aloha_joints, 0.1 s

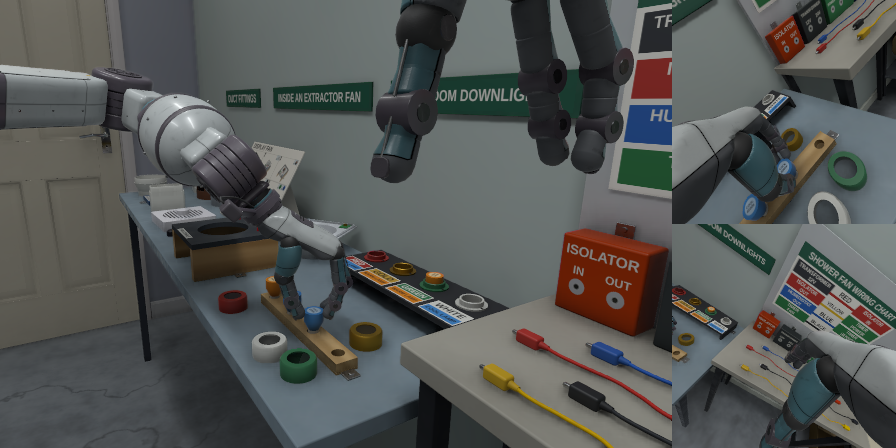R joints 41 108 10 132 90 -66 48, 552 -369 356, 0 0 -100, 100 0 0, 119, tips 21 -14 152, 30 130 154, 6 130 155. L joints 122 45 -106 126 43 -63 76, 647 45 62, 3 -1 -100, -94 34 -3, 26, tips 21 -33 153, 30 -80 155, 6 -79 154. Torso joints 384. Base. Camera 332 -561 379, 49 83 -25, 86 -50 1
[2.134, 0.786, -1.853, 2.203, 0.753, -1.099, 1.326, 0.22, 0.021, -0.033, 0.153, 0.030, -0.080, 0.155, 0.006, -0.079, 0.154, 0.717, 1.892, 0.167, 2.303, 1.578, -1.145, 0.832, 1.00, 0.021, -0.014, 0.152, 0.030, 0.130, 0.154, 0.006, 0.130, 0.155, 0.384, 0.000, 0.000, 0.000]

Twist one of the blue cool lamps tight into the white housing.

[2.151, 0.790, -1.840, 2.211, 0.780, -1.109, 1.316, 0.09, 0.022, -0.036, 0.152, 0.030, -0.076, 0.154, 0.006, -0.076, 0.154, 0.720, 1.891, 0.166, 2.304, 1.578, -1.146, 0.832, 1.00, 0.021, -0.014, 0.152, 0.030, 0.130, 0.154, 0.006, 0.130, 0.155, 0.384, 0.000, 0.000, 0.000]
